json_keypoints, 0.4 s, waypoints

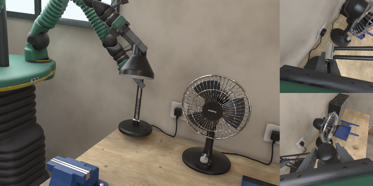R 687 58 466, 71 26 -65, 52 -82 24, 58. L 624 269 255, 69 3 -72, 23 -96 18, 9. Base. Camera 1062 -926 635, -33 89 -31, 92 37 9
{"right": {"points": [601.2, 26.7, 544.5, 666.8, 89.6, 457.0, 706.9, 25.6, 475.7]}, "left": {"points": [540.9, 265.2, 341.0, 627.5, 255.6, 257.2, 620.8, 283.0, 252.0]}, "base": [0.0, 0.0, 0.000]}

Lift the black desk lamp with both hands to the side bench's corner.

{"right": {"points": [607.9, 15.6, 551.4, 676.1, 76.0, 466.2, 711.4, 19.7, 482.0]}, "left": {"points": [546.6, 257.2, 344.1, 633.9, 249.5, 261.5, 629.6, 268.7, 257.5]}}
